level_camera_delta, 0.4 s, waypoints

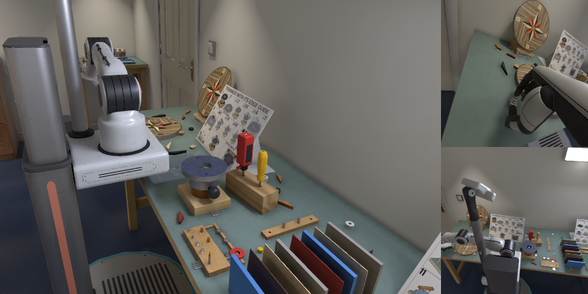R -486 588 1671, 10 99 13, 99 -9 -8, 15, tips 24 41 155, 25 92 156, 8 61 105, -14 57 94, -30 55 85. Base. Camera 1434, 2 41 91, 100 -4 0

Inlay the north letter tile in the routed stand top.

R513514492500502500499t500500500i500500500m500500500r500500500l500500500 B500500500
